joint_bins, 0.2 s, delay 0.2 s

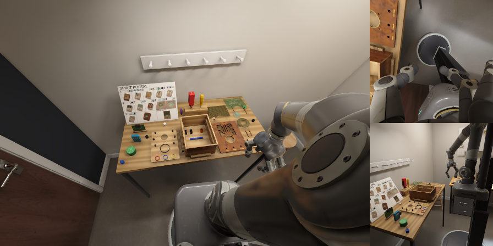R joints 26 -12 -18 140 -27 69 103, 230 -201 244, -13 4 -99, -94 -33 10, 51, tips 0 -44 176, 30 124 157, 0 30 178, -30 124 157. Torso joints 858. Base. Head -5 50. Camera 16 150 823, 63 -6 -77, -9 -100 0

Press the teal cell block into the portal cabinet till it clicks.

109 131 147 131 131 121 121 29 128 136 124 128 125 131 128 109 121 128 125 131 128 128 128 128 128 128
